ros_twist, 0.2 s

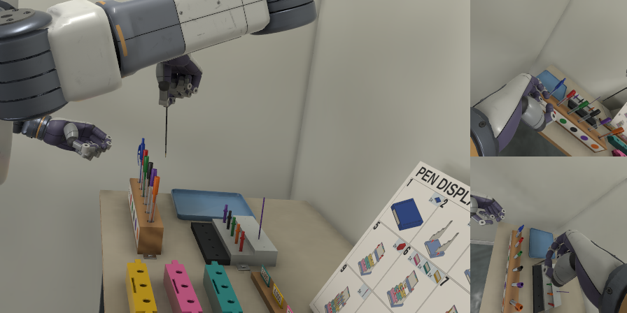R 549 71 1037, 1 0 -100, 89 46 1, 0, tips 17 39 107, 20 51 108, 7 45 63, -10 42 56, -22 42 51. L 538 261 902, 13 -93 -34, -99 -14 0, 3, tips 17 -34 106, 18 -60 108, 7 -44 74, -10 -40 66, -21 -39 60. Camera -258 -826 1245, 73 64 -23, 68 -73 13

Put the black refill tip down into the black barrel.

right_twist: {linear: {x: -0.061, y: 0.039, z: -0.013}, angular: {x: 0.00, y: 0.00, z: 0.03}}
right_gripper: {position: 0.000}
right_thumb: {thumb_x: 0.000, thumb_y: 0.000, thumb_z: 0.000}
right_index: {index_x: 0.000, index_y: 0.000, index_z: 0.000}
right_middle: {middle_x: 0.000, middle_y: 0.000, middle_z: 0.000}
right_ring: {ring_x: 0.000, ring_y: 0.000, ring_z: 0.000}
right_little: {little_x: 0.000, little_y: 0.000, little_z: 0.000}
left_twist: {linear: {x: 0.000, y: 0.000, z: 0.000}, angular: {x: 0.00, y: 0.00, z: 0.00}}
left_gripper: {position: 0.004}
left_thumb: {thumb_x: 0.000, thumb_y: 0.000, thumb_z: 0.000}
left_index: {index_x: 0.000, index_y: 0.000, index_z: 0.000}
left_middle: {middle_x: 0.000, middle_y: 0.000, middle_z: 0.000}
left_ring: {ring_x: 0.000, ring_y: 0.000, ring_z: 0.000}
left_little: {little_x: 0.000, little_y: 0.000, little_z: 0.000}
